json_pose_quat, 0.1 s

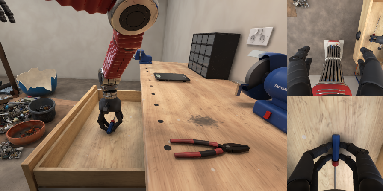R 456 -441 742, 0 0 -100, 1 100 0, 15, tips 18 -13 146, 18 18 146, -18 16 146, -18 -15 146. L 471 -23 1166, 0 0 -100, 0 -100 0, 126, tips 18 74 147, 18 -74 147, -18 -74 147, -18 74 147. Camera -104 -551 1130, 92 -5 -38, -4 -100 5
{"right": {"position": [0.456, -0.441, 0.742], "rotation": [0.002, -0.006, -1.000, -0.001], "gripper": 0.015, "thumb": [0.018, -0.013, 0.146], "index": [0.018, 0.018, 0.146], "middle": [-0.018, 0.016, 0.146], "ring": [-0.018, -0.015, 0.146]}, "left": {"position": [0.471, -0.023, 1.166], "rotation": [0.000, 1.000, 0.000, -0.001], "gripper": 0.126, "thumb": [0.018, 0.074, 0.147], "index": [0.018, -0.074, 0.147], "middle": [-0.018, -0.074, 0.147], "ring": [-0.018, 0.074, 0.147]}}

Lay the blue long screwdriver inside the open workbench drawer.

{"right": {"position": [0.456, -0.441, 0.737], "rotation": [-0.001, -0.005, -1.000, 0.000], "gripper": 0.000, "thumb": [0.018, 0.004, 0.138], "index": [0.018, -0.007, 0.135], "middle": [-0.018, -0.008, 0.135], "ring": [-0.018, 0.008, 0.134]}}
